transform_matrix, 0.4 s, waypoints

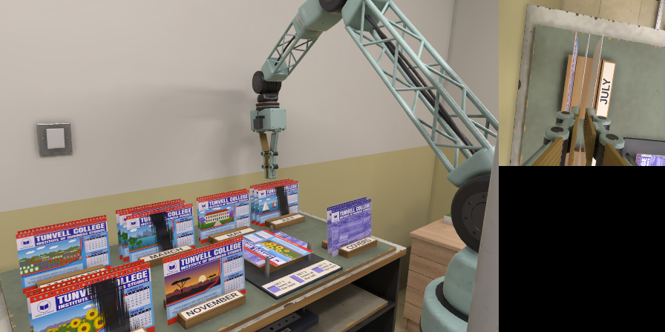R 847 -180 204, -11 1 -99, -99 -1 11, 8. Camera -147 731 498, 76 -62 -20, -63 -78 2
matrix: 0.005 -0.994 -0.112 0.847 -1.000 -0.006 0.007 -0.180 -0.007 0.112 -0.994 0.204; gripper: 0.008

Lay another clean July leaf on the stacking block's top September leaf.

matrix: 0.002 -0.995 -0.100 0.852 -1.000 -0.002 -0.001 -0.186 0.001 0.100 -0.995 0.203; gripper: 0.009
